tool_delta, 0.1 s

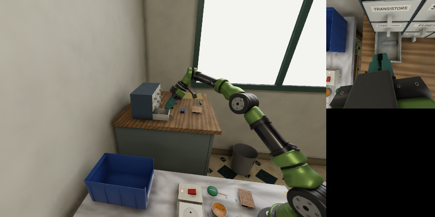R 30 317 726, -55 84 -2, -5 0 100, 12. Camera 405, 0 42 91, 100 0 0

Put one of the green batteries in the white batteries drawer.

R521510521489501515488
